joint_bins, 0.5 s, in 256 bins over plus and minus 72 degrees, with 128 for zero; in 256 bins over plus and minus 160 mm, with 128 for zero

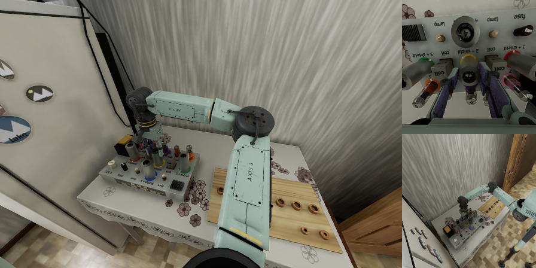R joints 5 107 -83 100 -72 93 -85, 566 364 136, 0 1 -100, -1 100 1, 41. Torso joints 573. Base. Head 20 38. Camera 235 28 565, 74 27 -61, 34 -94 0

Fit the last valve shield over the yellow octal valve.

128 130 130 127 130 130 128 118 128 128 128 128 128 128
